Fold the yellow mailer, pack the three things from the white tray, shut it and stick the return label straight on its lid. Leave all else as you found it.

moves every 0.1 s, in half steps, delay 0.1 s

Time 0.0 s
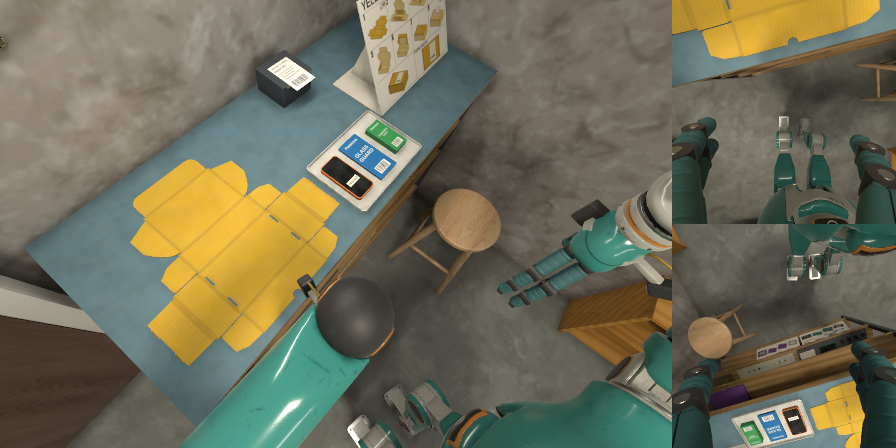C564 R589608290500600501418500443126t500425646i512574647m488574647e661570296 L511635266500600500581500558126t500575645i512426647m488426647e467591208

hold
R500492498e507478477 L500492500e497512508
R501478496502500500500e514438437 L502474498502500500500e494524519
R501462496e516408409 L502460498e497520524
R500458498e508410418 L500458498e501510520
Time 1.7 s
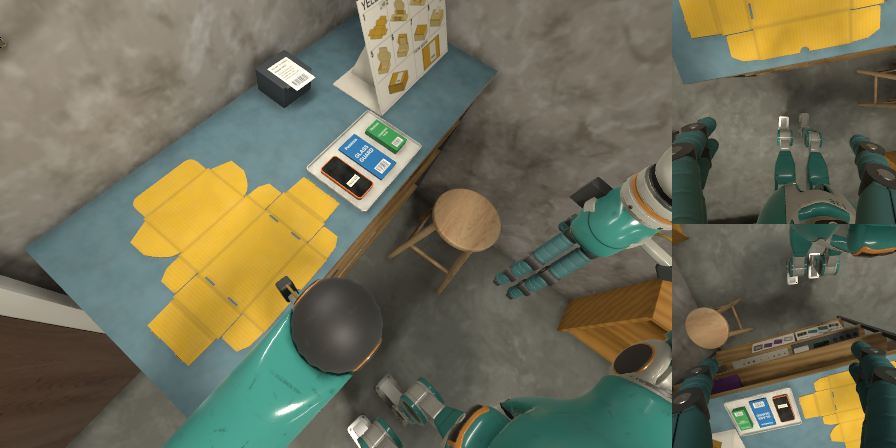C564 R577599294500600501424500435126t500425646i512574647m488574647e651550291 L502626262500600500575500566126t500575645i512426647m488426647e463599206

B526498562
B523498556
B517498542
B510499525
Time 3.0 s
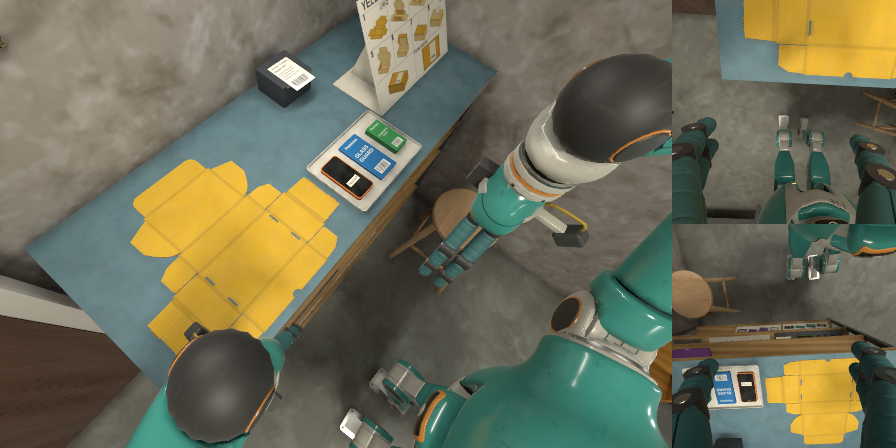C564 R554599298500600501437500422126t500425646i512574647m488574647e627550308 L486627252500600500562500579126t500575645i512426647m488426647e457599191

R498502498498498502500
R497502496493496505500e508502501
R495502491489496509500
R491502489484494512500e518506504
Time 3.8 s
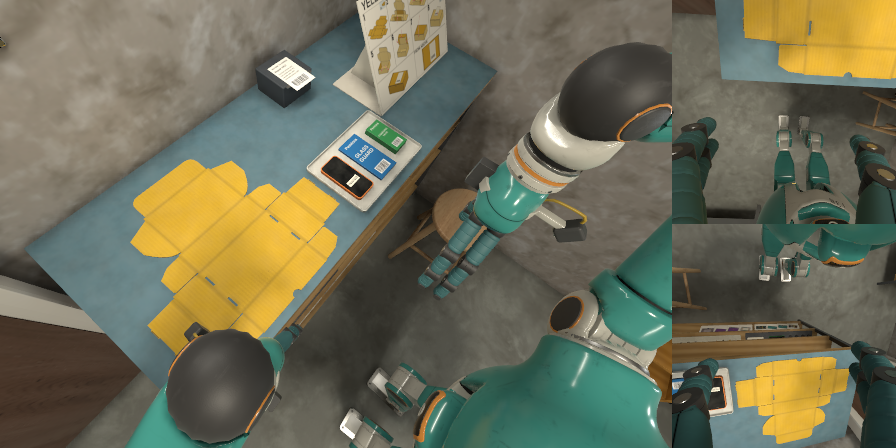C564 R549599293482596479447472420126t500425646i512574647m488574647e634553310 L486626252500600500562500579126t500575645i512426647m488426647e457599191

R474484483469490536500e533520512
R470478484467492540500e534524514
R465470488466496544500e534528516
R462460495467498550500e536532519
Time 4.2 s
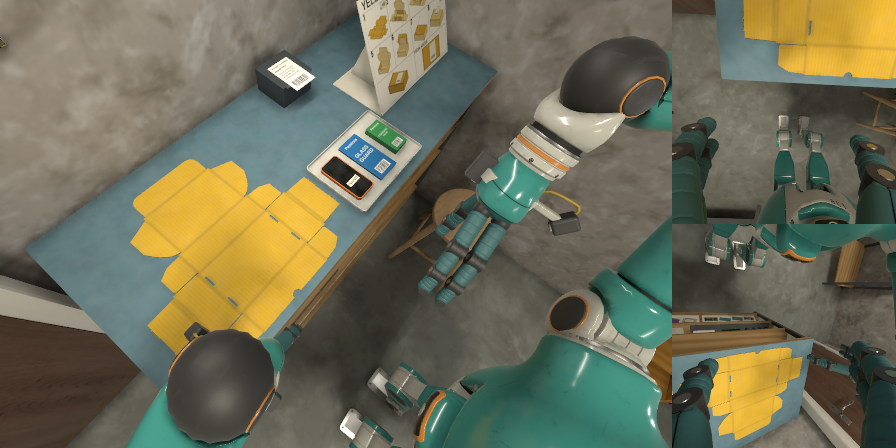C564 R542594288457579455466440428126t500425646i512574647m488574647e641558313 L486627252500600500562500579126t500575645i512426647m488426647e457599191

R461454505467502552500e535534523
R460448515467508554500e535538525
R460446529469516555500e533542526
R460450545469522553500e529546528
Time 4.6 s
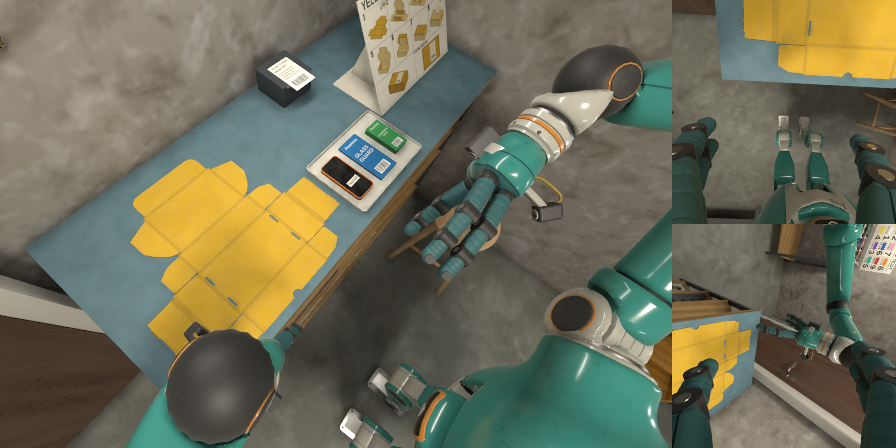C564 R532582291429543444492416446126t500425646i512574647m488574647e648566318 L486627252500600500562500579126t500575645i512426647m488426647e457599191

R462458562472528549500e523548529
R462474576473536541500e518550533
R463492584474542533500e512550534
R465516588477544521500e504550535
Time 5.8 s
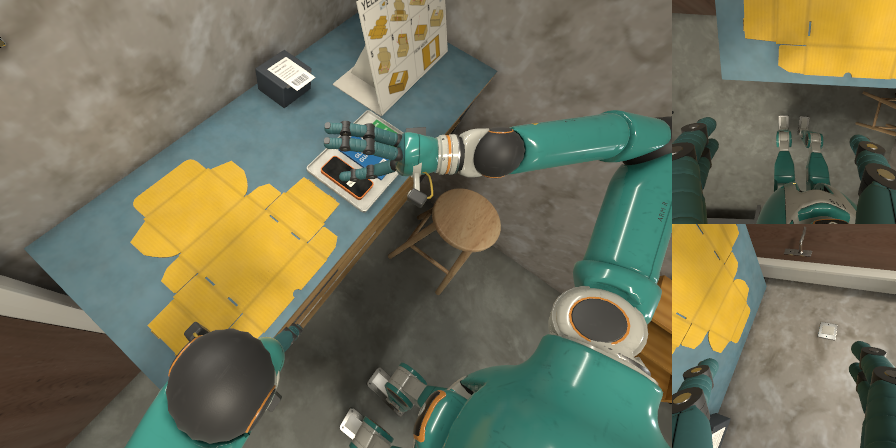C564 R512612332406533508466408482126t500425646i512574647m488574647e641593340 L486627252500600500562500579126t500575645i512426647m488426647e457599191

R495574491506506450500
R500566484508500451500e437504522
R503562478511492449500e429496517
R504556472513486445500e423492516
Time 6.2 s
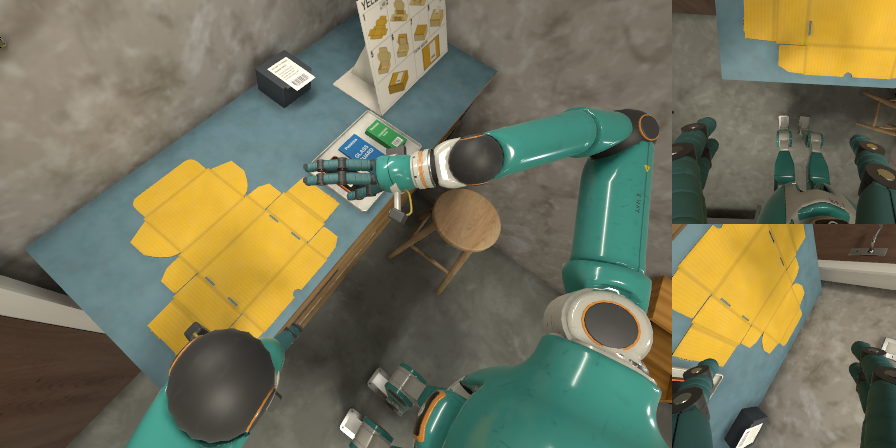C564 R512628329425565511435428476126t500425646i512574647m488574647e627595345 L486626252500600500562500579126t500575645i512426647m488426647e457599191

R504554466513478443500e416492513
R505546462513472445500e412488507
R503542462511468447500e409486501
R498534466508466453500e414486495
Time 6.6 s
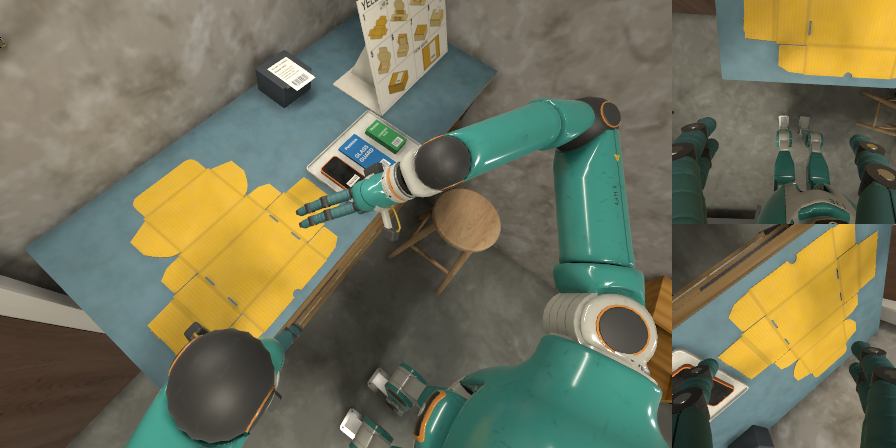C564 R514639321455589507419463455126t500425646i512574647m488574647e609592347 L486627252500600500562500579126t500575645i512426647m488426647e457599191

R496526467505468460500e424490492
R496520469502470466500e431486487
R498516471502472470500e441486486
R495512475501474474500e445488485
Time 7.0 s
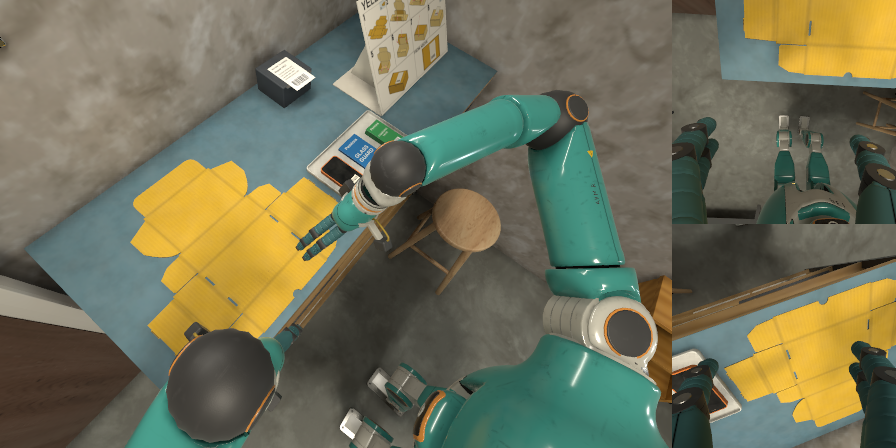C564 R514644314481598502425486436126t500425646i512574647m488574647e593590345 L486626252500600500562500579126t500575645i512426647m488426647e457599191

R495510479501478478500e452488484
R496508481501480480500e458490485
R498504484500484484500e469492488
R500502488500488488500e475492489
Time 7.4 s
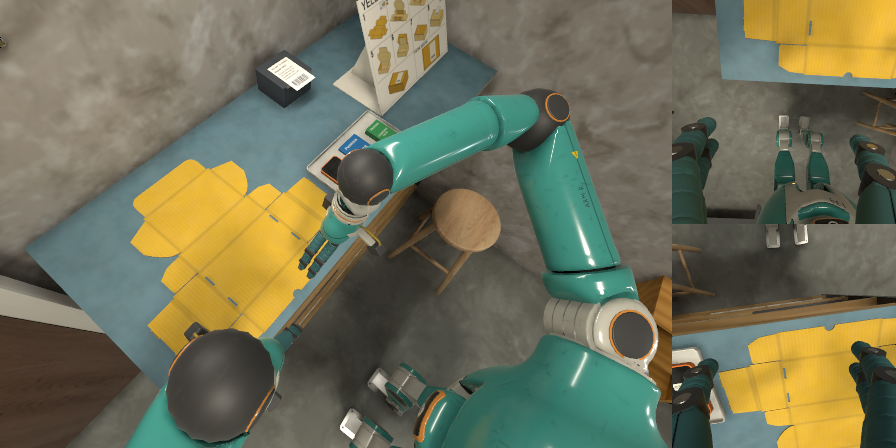C564 R513645309496600500434497425126t500425646i512574647m488574647e584587341 L486626252500600500562500579126t500575645i512426647m488426647e457599191

R499504492501492492500
R499502494501494496500
hold
hold
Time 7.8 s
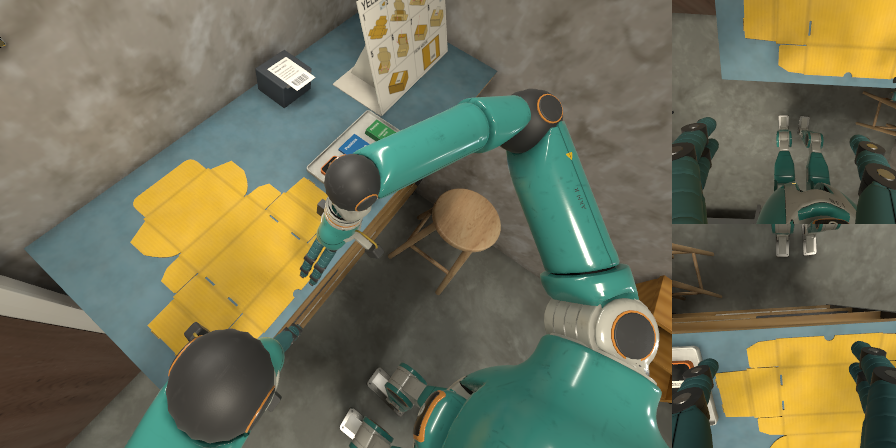C564 R514646308500600500438500422126t500425646i512574647m488574647e581587340 L486627252500600500562500579126t500575645i512426647m488426647e457599191

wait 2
L504502501501502496500
L512506502501504490500
L520510505502506486500e498508498
L528510506505508480500e497506490
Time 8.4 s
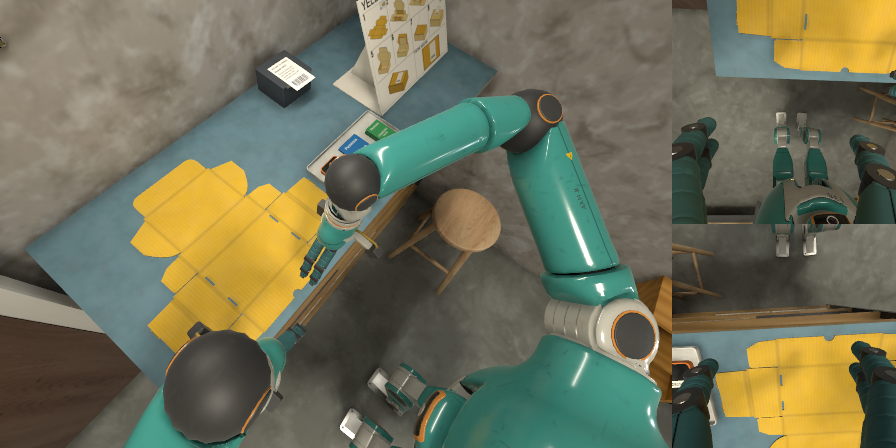C564 R514646308500600500438500422126t500425646i512574647m488574647e581587340 L488628253507600501563495577126t500575645i512426647m488426647e457600190

L535510507505510474500e497510492
L544510506508510469500e496516487
L549508508509510465500e496518487
L555502509511510459500e496520485
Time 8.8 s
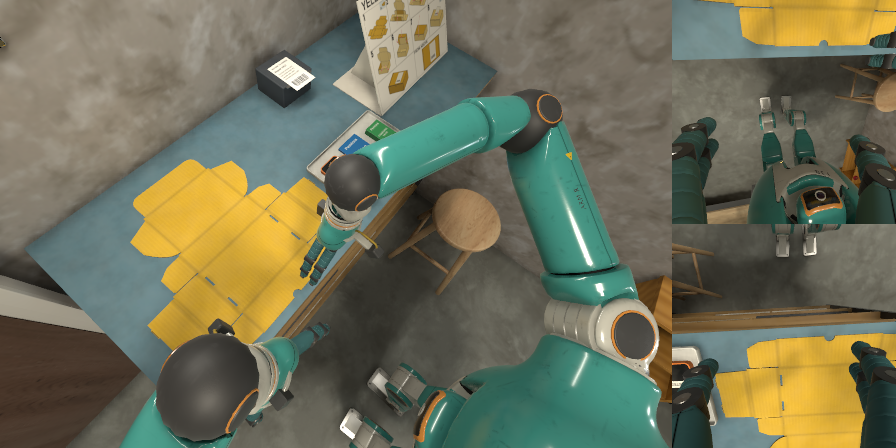C564 R514646308500600500438500422126t500425646i512574647m488574647e581587340 L498630255529596505566477572126t500575645i512426647m488426647e456603188

L561496510514510453500e494528481
L563486512515508449500e494528481
L560476516517504446500e496524481
L556464519519498442500e495530473
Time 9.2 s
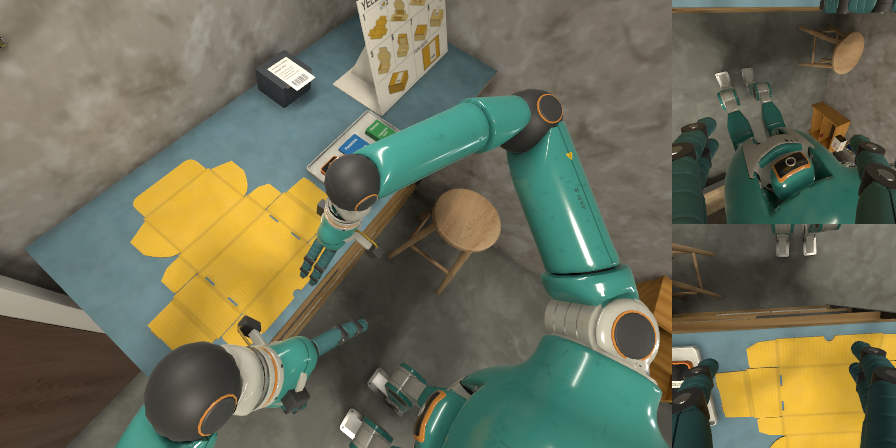C564 R514646308500600500438500422126t500425646i512574647m488574647e581587340 L512626258562577512555446564126t500575645i512426647m488426647e455608184

L550452522520494438500e497530475
L537444527522490436500e497534473
L520434535522482434500e498534469
L501430540521474432500e500536468
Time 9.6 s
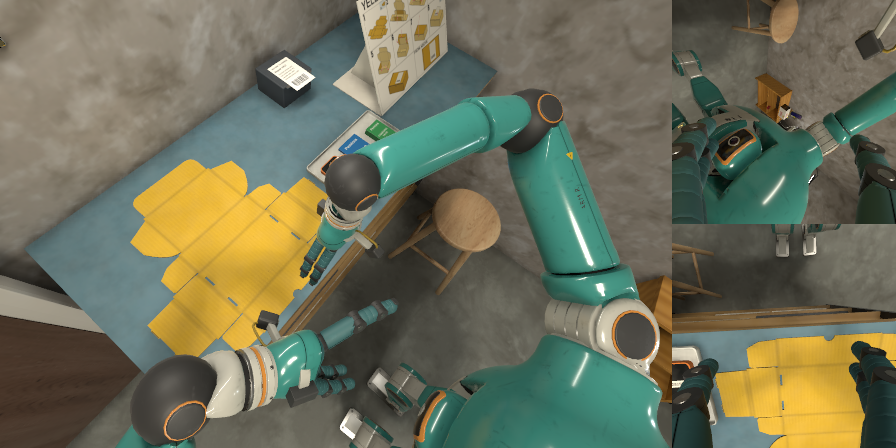C564 R514646308500600500438500422126t500425646i512574647m488574647e581587340 L521613264588538528517418555126t500575645i512426647m488426647e454615179

L478428546517466434500e502534468
L453434552512458435500e503534464
L428446557508450437500e503534462
L408462557502446440500e505532462
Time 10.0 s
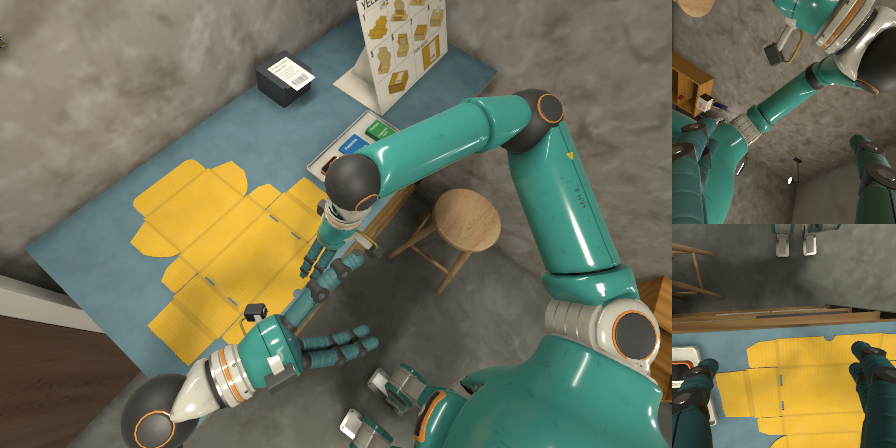C564 R514646308500600500438500422126t500425646i512574647m488574647e581587340 L512598276582491556461419543126t500575645i512426647m488426647e455622171

L392482557491444442500e507528465
L390500553479446443500e506518470
L399516548469452440500e503508478
L416526544460458436500e502498488
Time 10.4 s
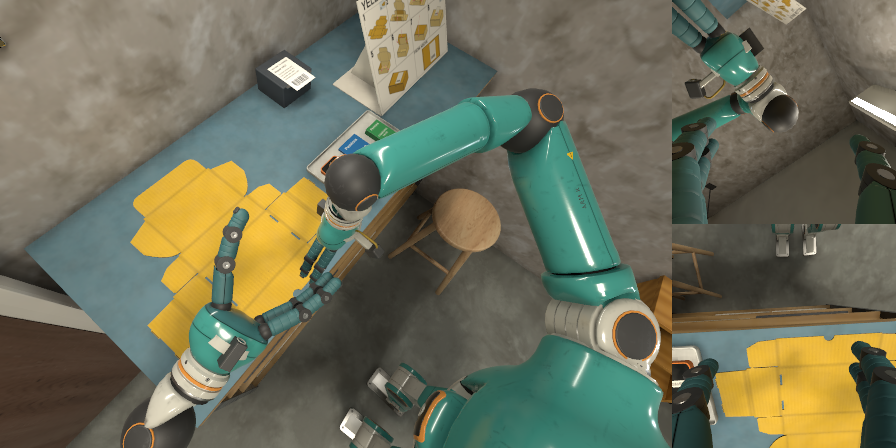C564 R514646308500600500438500422126t500425646i512574647m488574647e581587340 L488596288545474585417451528126t500575645i512426647m488426647e456625165

L435532538454466434500
L450538532452470431500
L460554525450470431500e497478508
L468564516448470435500e497478510
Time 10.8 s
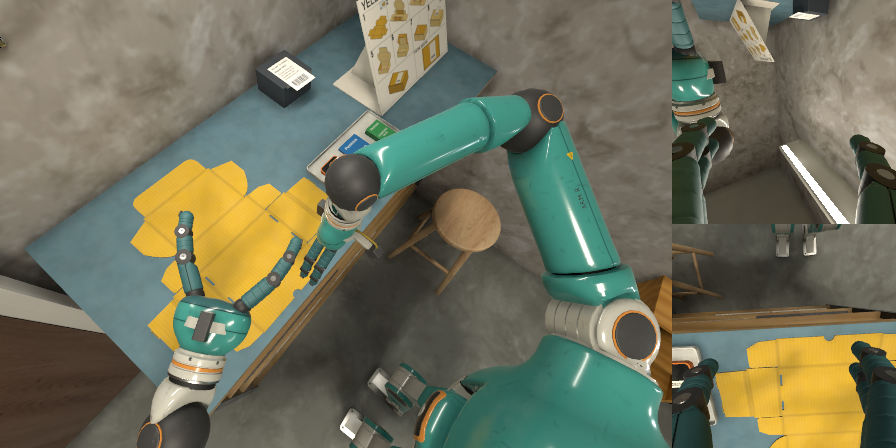C564 R514646308500600500438500422126t500425646i512574647m488574647e581587340 L475606296513493599401507514126t500575645i512426647m488426647e456621165

L476578511445470439500
L483582504444472447500
L490588499443472454500
L495586493440474462500
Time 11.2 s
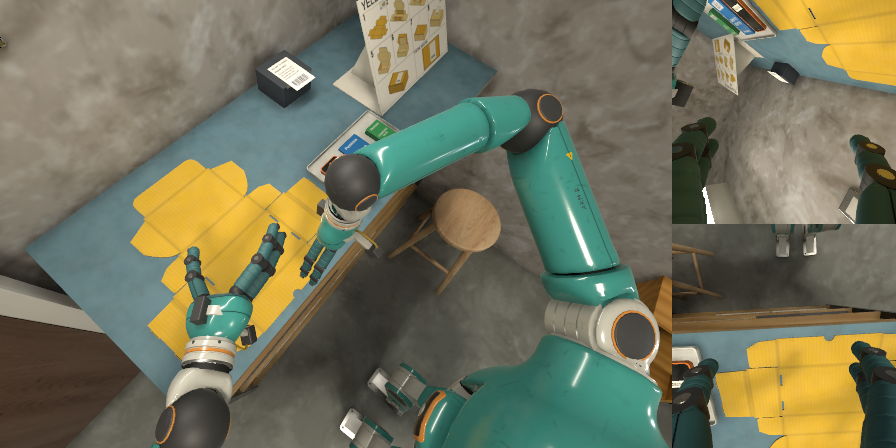C564 R514646308500600500438500422126t500425646i512574647m488574647e581587340 L471625297497532595413546481126t500575645i512426647m488426647e455616170

L503584490437478470500e498452546
L510572483438482478500e501448553
L513560475440484482500e504454551
L518550466441488484500e508454551
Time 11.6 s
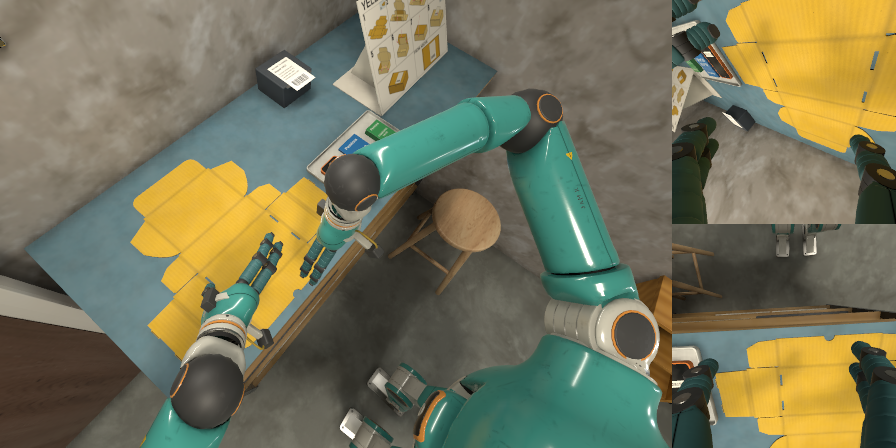C564 R514646308500600500438500422126t500425646i512574647m488574647e581587340 L472642293494571570428545448126t500575645i512426647m488426647e455606181

L521536460443490489500e510452548
L520526456447492491500e513452544
L520516454452494494500e513458538
L520506454456496494500e514462534
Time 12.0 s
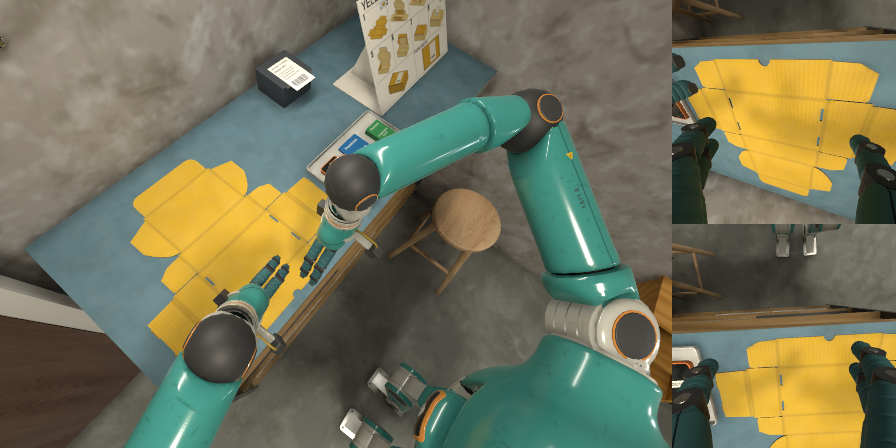C564 R514646308500600500438500422126t500425646i512574647m488574647e581587340 L477649283497593537434526429126t500575645i512426647m488426647e458596190

L517498458460496495500e514466532
L515494462466496498500e513468526
L512490467472496498500e511472522
L512490471476498497500e510478519
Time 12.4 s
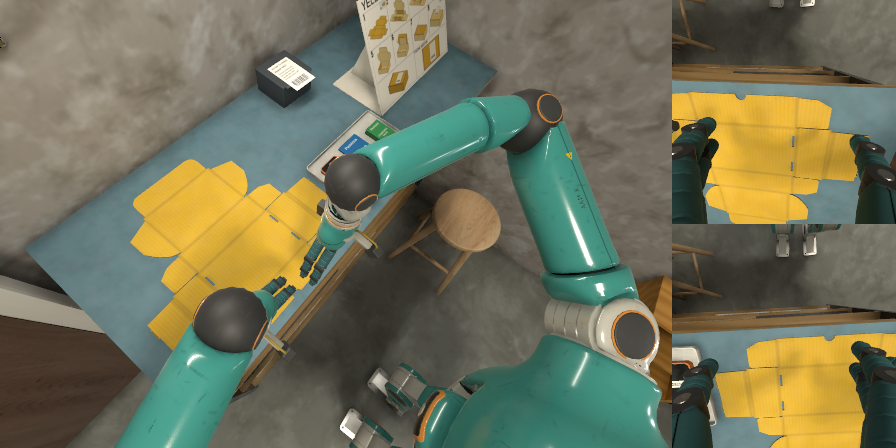C564 R514646308500600500438500422126t500425646i512574647m488574647e581587340 L481648274499599512437508423126t500575645i512426647m488426647e460589195

Re500496498 L509492477480498497500e510480513
L506494483486498498500
L505494489490500499500
hold
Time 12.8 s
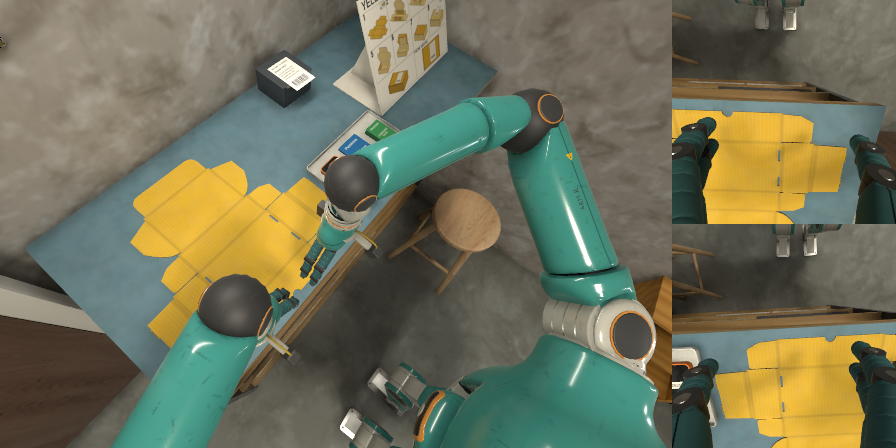C564 R513646308500600500438500422126t500425646i512574647m488574647e582586340 L482646269500600501437501422126t500575645i512426647m488426647e462586197

L500500498
hold
hold
hold
R470518528 L468518526
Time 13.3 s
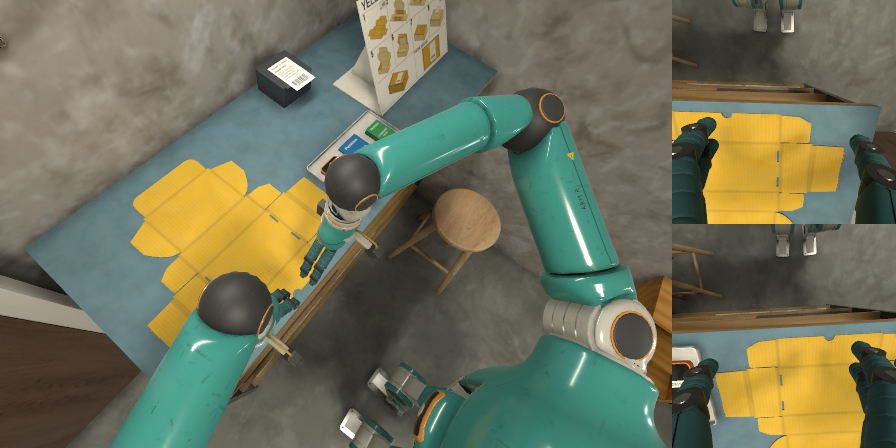C564 R513646308500600500438500422126t500425646i512574647m488574647e581586340 L482646269500600500437500422126t500575645i512426647m488426647e462586197

R440536559 L437536552500498500500
R426546571e476520497 L423546563e506530549
R429542568 L423544563
R431540564e446540483 L428542559500500502500
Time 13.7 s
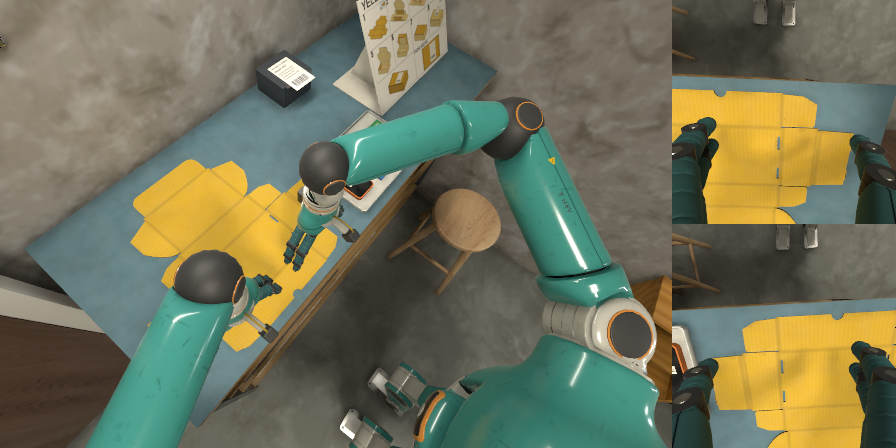C564 R501653320500600499438500422126t500425646i512574647m488574647e573592338 L469653280501600500438500422126t500575645i512426647m488426647e463593207

R432546562 L430548556
R439548555 L439548551
R450548542 L451548540
R473528523 L473528523
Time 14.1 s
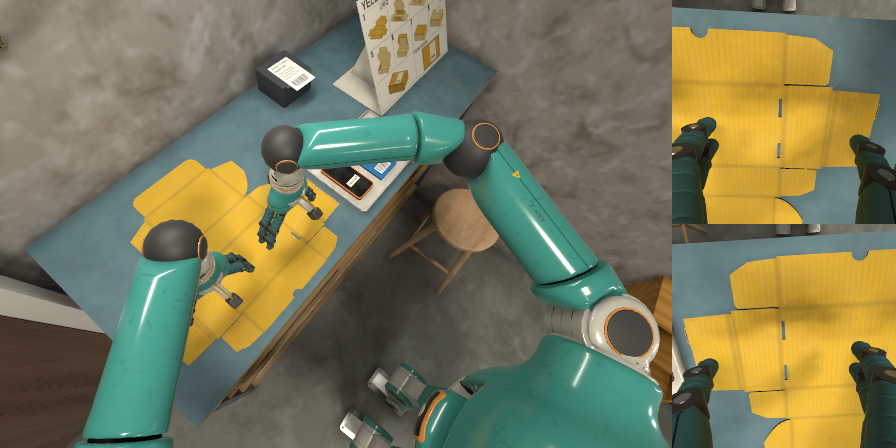C564 R488663333501600499438500422126t500425646i512574647m488574647e561602333 L455664291501600499438499422126t500575645i512426647m488426647e468602219

hold
R500500500
L500500500
hold
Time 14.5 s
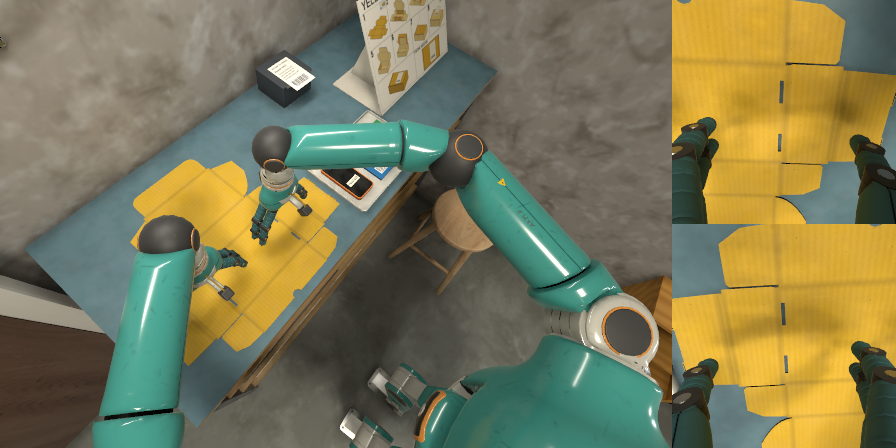C564 R486666334500600500438500422126t500425646i512574647m488574647e560603333 L453666293500600500438499422126t500575645i512426647m488426647e468603220

hold
R502514500 L502512500500498500500
R504540501 L502536502
R504556502 L502552502
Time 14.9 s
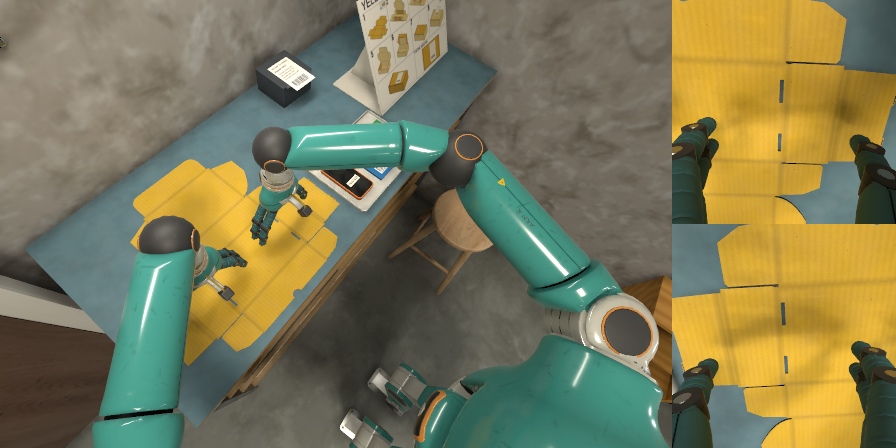C564 R486668334500600500438500422126t500425646i512574647m488574647e561605333 L453668293500600500439500421126t500575645i512426647m488426647e468605221

R502550502 L502550502
R500538500 L502538500
R500530498 L500530498
hold
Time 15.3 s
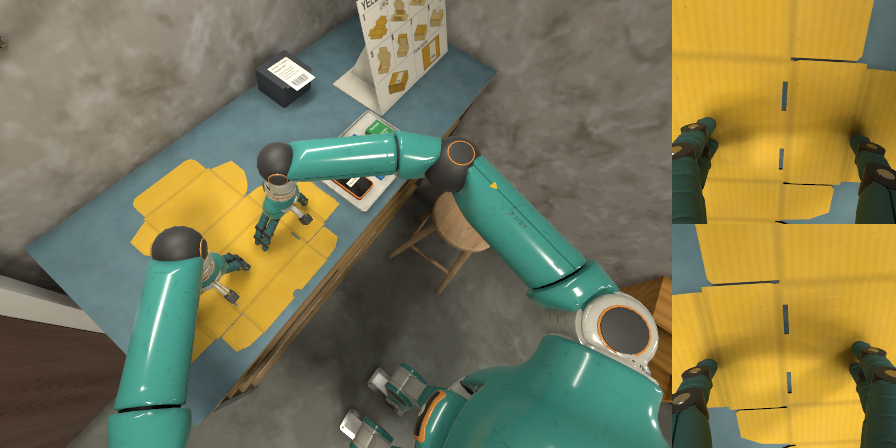C564 R486676335499600501438500422126t500423645i512574647m488574647e560608334 L453675294500600501439501421126t500575645i512425646m488425646e468609221

R500524500t500502501 L500524500
R504522497t500503501 L502520496
R509520489 L510518487
R521518474t500504502i500501500m500501500 L519518474i500501501m500501501
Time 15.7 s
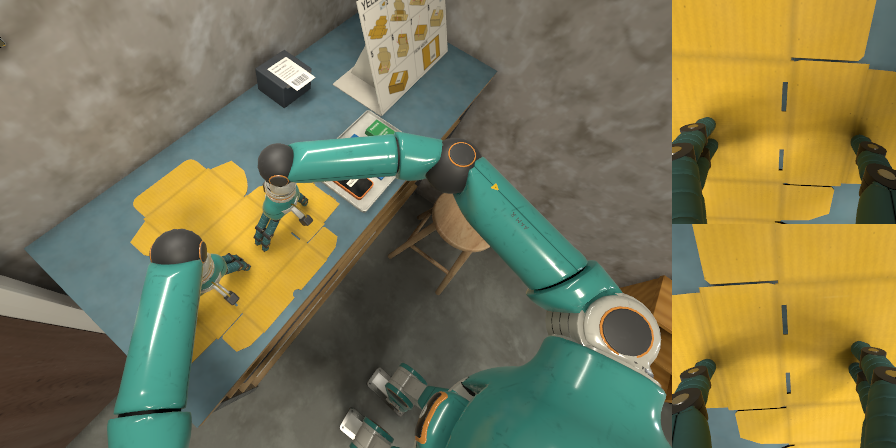C564 R486676335499600501438500422126t500423644i512574647m488573647e561608334 L453675293500600502439501421126t500576645i512425646m488425646e467608219

R533516460 L531516460t500499501
R541514447 L539514447i500502501m500502501
R546514439t500505503 L544514439
R550514438t500506503 L547514435i500504501m500503501
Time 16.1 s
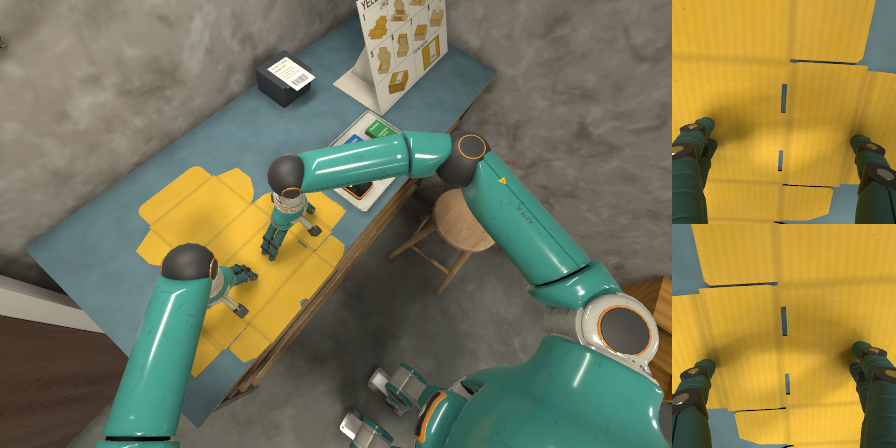C564 R493676326499600501438500422126t500422644i512575646m488575646e567606338 L460675285500600501439501421126t500576645i512424646m488424646e462606209

R552514436t500507503 L549514434t500497501
R550514440t500508503i500498501 L544514437i500505502m500504502
R545514445i500497501 L540514443496502499500i500505502m500505502
R536514456t500507502m500498500 L532514454t500497501i500506503
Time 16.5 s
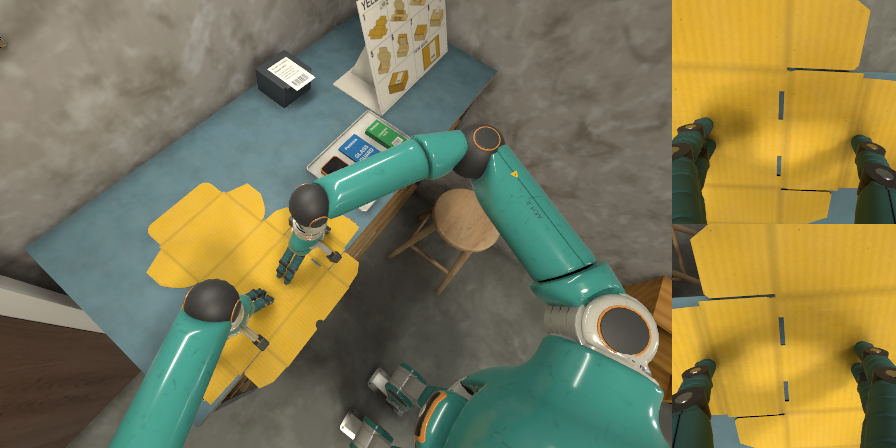C564 R503676313499600501438500422126t500423645i512576646m488576646e572605340 L470675272499600501439501421126t500576645i512423645m488423646e458604198

R526516467t500507502i500496501m500497500 L525514465t500497501m500506502
R517516480m500497501 L515514478i500507503m500506502
R509514491496500498500 L506514487t500496501m500507502
Rt500508503i500496502 Li500508503
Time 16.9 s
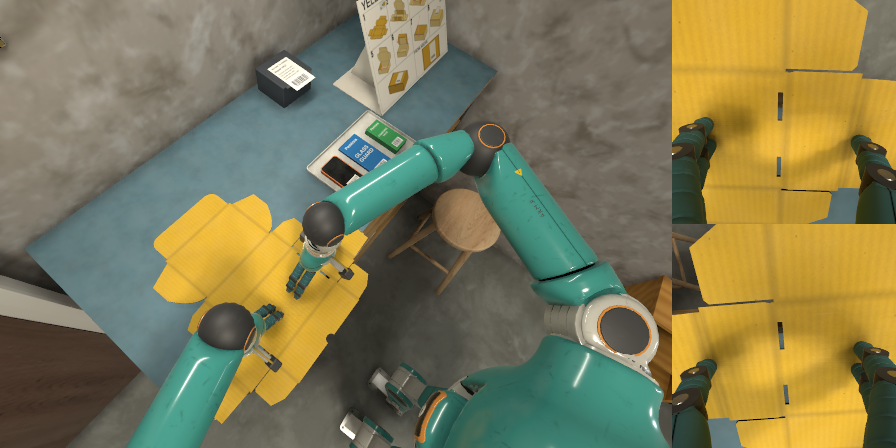C564 R507676307499600501438500422126t500424645i512575646m488575646e573605341 L474675267499600502439501421126t500576645i512424646m488424646e457604195

Rm500497502
Rm500496502 Lm500507503
R506512497i500495502 L503512492t500496502i500509503
R509510493t500508504 L503508490
R513508492498502498500t500508504 L505508491496504501500i500509503m500507503
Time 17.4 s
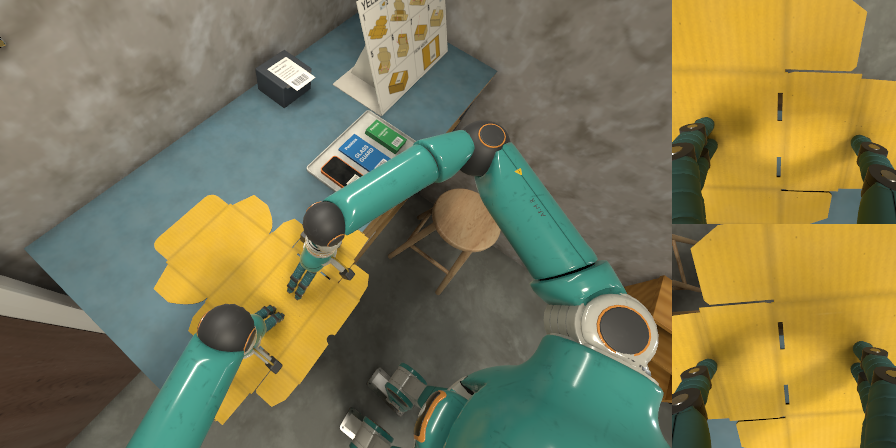C564 R507676307499600501438500422126t500424645i512575646m488575646e573605341 L474675266500600501439501421126t500576645i512425646m488426646e457604194

R515508490i500495502m500495502 L507508491t500496502
R513508490498504500500 L507508491496504499500t500496502i500508503
R511510491 L505510491
R509510495t500506502m500496501 L503510492
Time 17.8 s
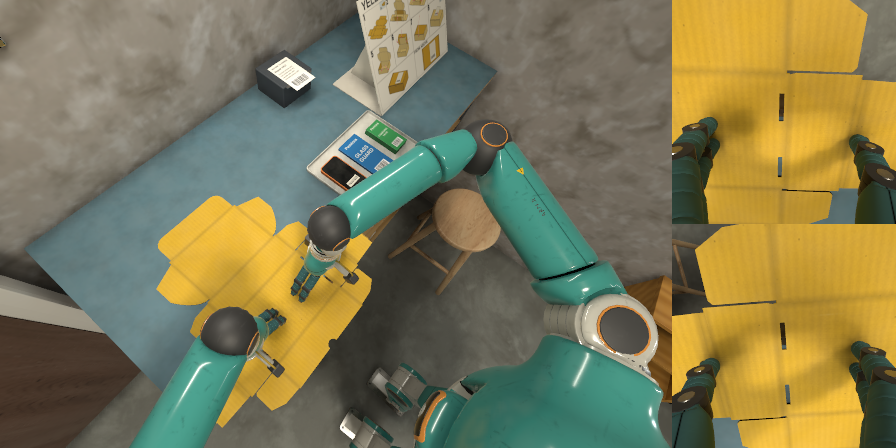C564 R509675305499600501436500423126t500426647i512573647m488574647e574604341 L476675266500600501437501422126t500574646i512427647m488427647e457604194

Rt500506501 Li500506502
R504496499496502498500 L501496494
R504472501496504498500t500505501i500497501 L501472492498502500500i500505502m500504501
R502462502496504499500t500502500i500499500m500499500 L501464494t500499500
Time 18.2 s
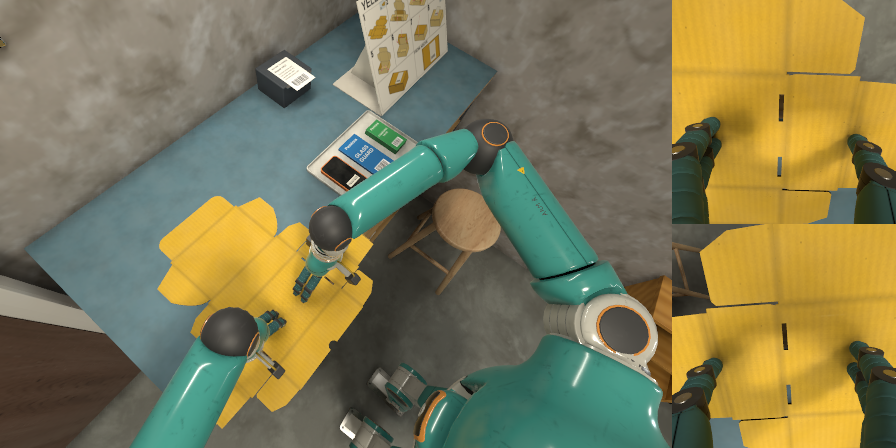C564 R510673305501600500435500424123t500431647i512571648m488571648e574603341 L476672265501600501436501423124t500572647i512432649m488431648e457603193

R500478500t500496499i500502499m500502499 L500478498t500502499i500496499m500497499e497518496
R500496500t500494498i500503499m500503499 L502496502t500503498i500494498m500495498e494552499
Ri500503499m500503499 Lt500503499e494560499
Rt500497499 Lm500497499e498554500
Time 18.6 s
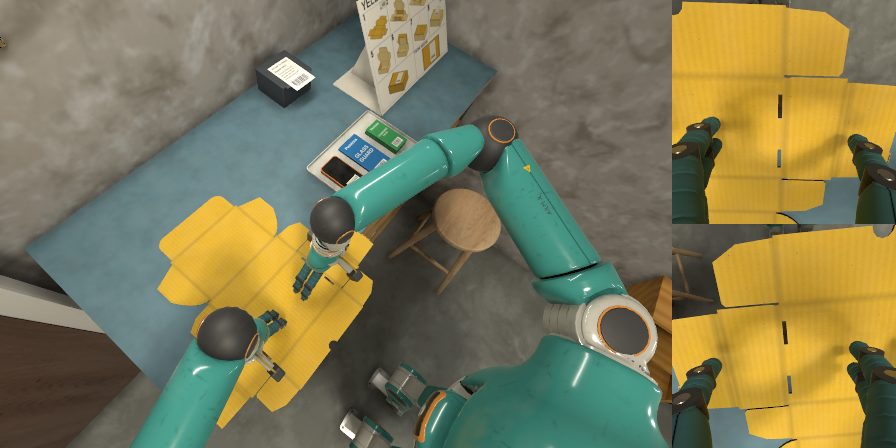C564 R510670305500600499435499424126t500427646i512573647m488573647e575602342 L476669265500600501436501423126t500574646i512427647m488428647e456610192

Le500560502
Le502558502
L500502500e505562507
Le507558509
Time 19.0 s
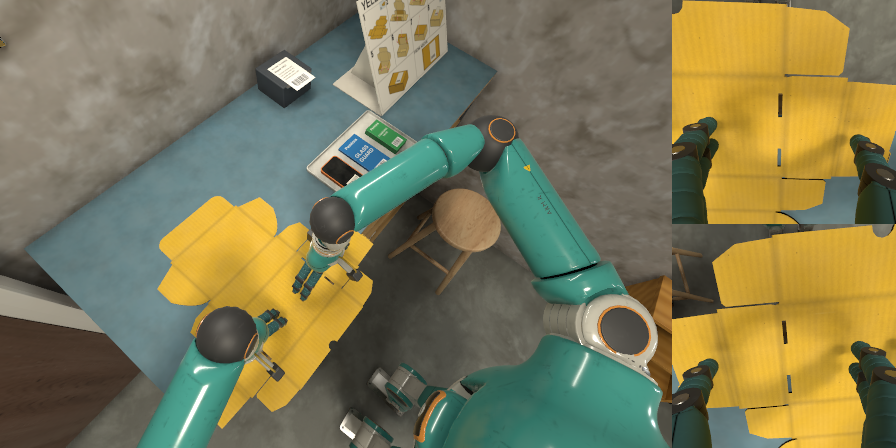C564 R510670305501600498435499424126t500425645i512574647m488573647e575602342 L476669264501600500436501423126t500575646i512426647m488426647e457623193

R500496502498504500500t500506500i500495500m500494500 L501498496504500499500t500494500i500505500m500506500e506548497
R501486510490514499500t500512500i500488500m500488500 L505492478513500490500t500488500i500512500m500512500e495524457
R500476516482524500500t500512500m500488500 L509482463522500483500m500511500
R502480518478528497500t500510500i500490500m500489500e529498512 L510488453525500479500t500490499i500510499m500511499
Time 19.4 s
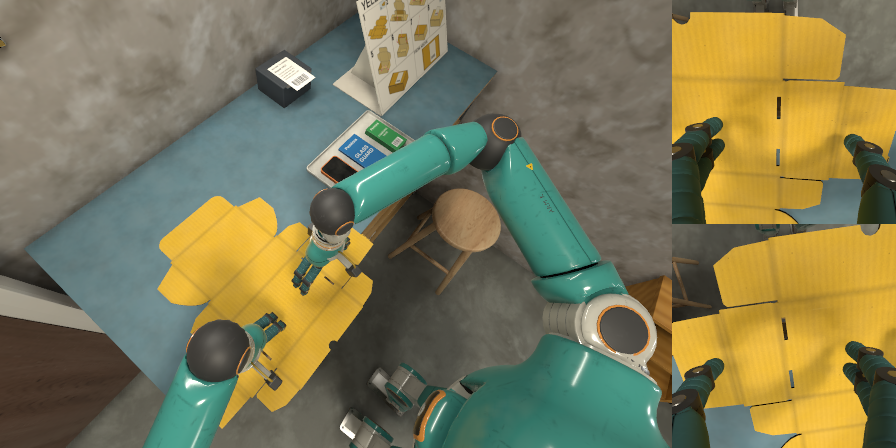C564 R510667307500600491427494431111t500435646i512563647m488563647e578602343 L477667260507599510437512424112t500565646i512437647m488436647e456629185

R499484520478528497500t500507500i500490500m500489500e525498509 L512494453527500477500t500493499i500510499m500511499
R499488520478528497500t500505500i500489500m500489500 L512500453527500477500t500494500i500510500m500511500
R499490520478528497500t500505500i500489500m500489500 L512500453525500477500t500494500i500511500m500512500
R501490520480528497500t500506500i500489500m500489500 L512498453525500477500t500494500i500512500m500513500
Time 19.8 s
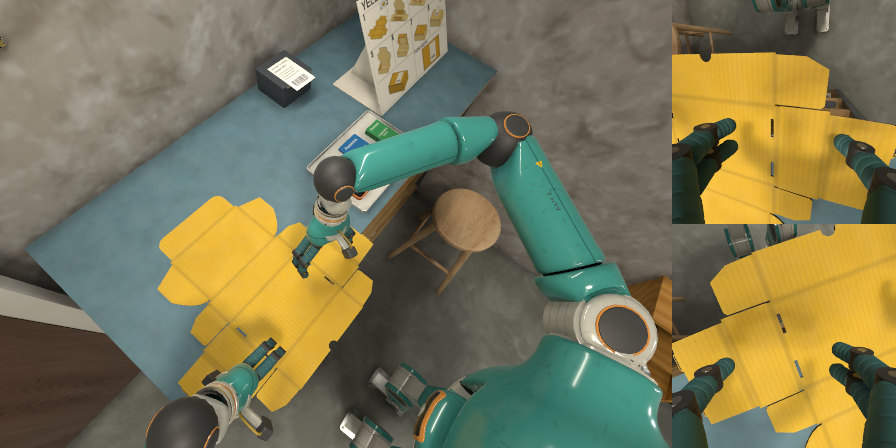C564 R510664311499597475414486450091t500443646i512552647m488551647e583603345 L480666250523593530441538429092t500557646i512448647m488449647e458632162

R502490518480528497500t500507500i500489500m500489500 L512498455527500475500t500492500i500511500m500512500
R502490518478528497500t500508500i500489500m500488500 L512498453527500475500t500492500i500512500m500512500
R499490520478528499500t500509500i500489500m500488500 L512498453527500477500t500491500i500512500m500512500
R501490520478528499500t500509500i500488500m500488500 L512500455527500477500t500491500i500512500m500512500
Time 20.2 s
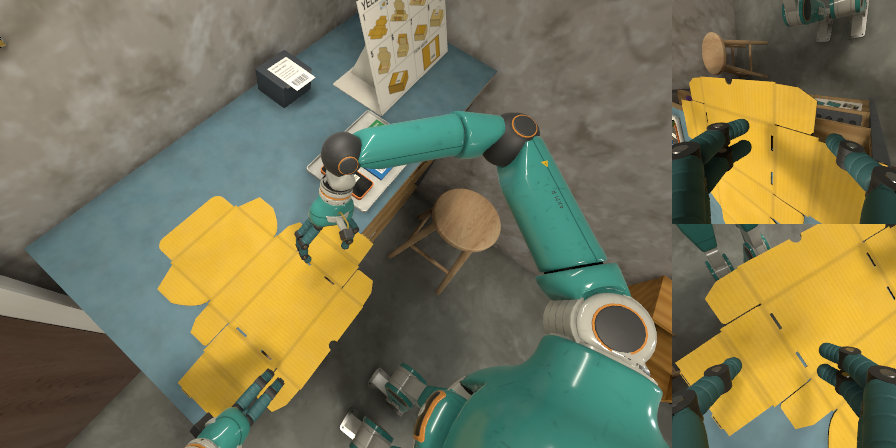C564 R510661315493592461406481472069t500452646i512539647m488537647e589605347 L482665241538579548450561439069t500548646i512462647m488463647e465632140

R501490520478528497500t500509500i500488500m500488500 L512500457527500477500t500491500i500510500m500505500
R501492520478528497500t500509500i500487500m500489500 L509504459527500477500t500491500i500505500m500505500
R502490518480528497500t500511500i500494500m500494500 L507508463527498477500t500488500i500504500
R502490518480528497500t500512500i500494500m500496500e526500505 L506512469527496477500t500495500i500501500m500501500
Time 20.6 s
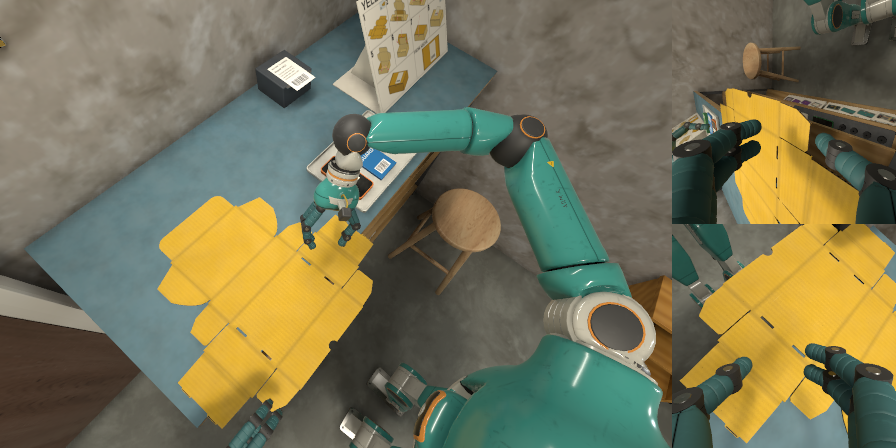C564 R511659319485585449402480496046t500463646i512526647m488525647e594607348 L484665232549560563462580453050t500537646i512470647m488470647e476636124

R502490518478528497500t500513500 L503518474527492479500t500493499i500508499m500507499
R502492518478526497500t500504499i500495499m500496499 L498524482527490481500t500496500i500501500m500501500
R502490518478528499500t500501500i500499500m500499500 L495530489527488481500t500493499i500505499m500504499
R502490518480528499500t500503500 L492538497526486483500t500497500i500498500m500498500
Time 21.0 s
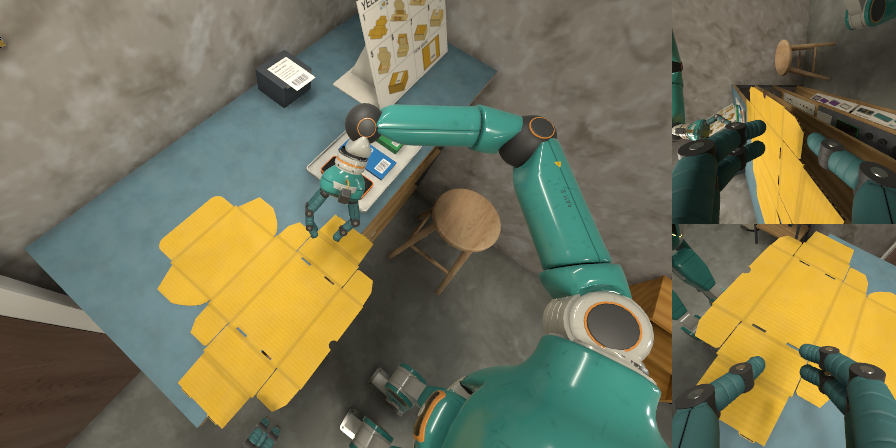C564 R511657322474576440404483520033t500472646i512522647m488522646e600608349 L484669228551538577478592469039t500530645i512474647m488474646e488650117

R502490518478528497500t500504500i500501500 L492542503526484483500t500499500i500498500e556572501
R502490518478528497500 L489542507526484483500e553568509
R502492518478528497500 L491538505522486487500
R504492519478528497500 L496522503513492492500
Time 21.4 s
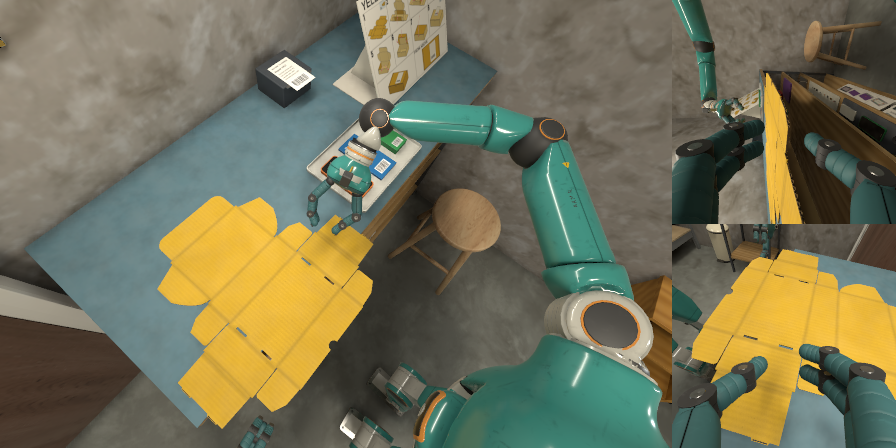C564 R511654326462567436410490543030t500475646i512523647m488523647e606609350 L482678229545517588492599485039t500529645i512473646m488472646e500665118

R504490519478528499500
R502490516480528499500 L500500500
R502492514482524498500
R501494508
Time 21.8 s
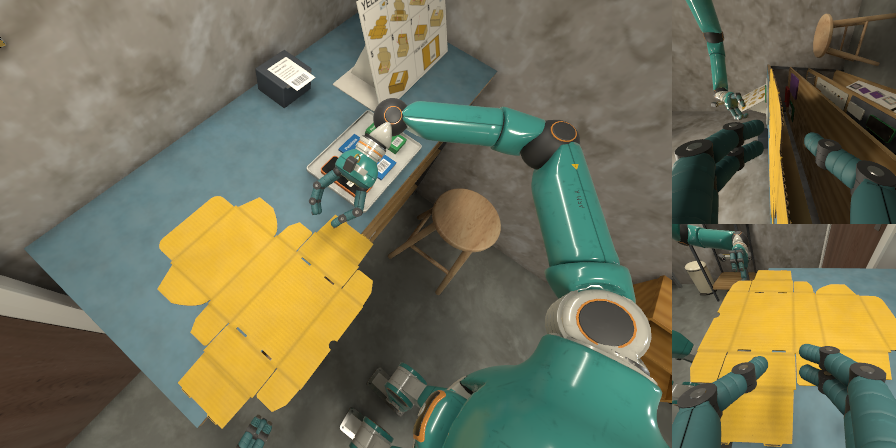C564 R511652330449557435421499561030t500475646i512523647m488523647e613610350 L482678229544515589493599487039t500529645i512473646m488472646e501666118

R500498502496504499500
hold
hold
R499506504493504495500 L514498518t500495500i500505500m500505500
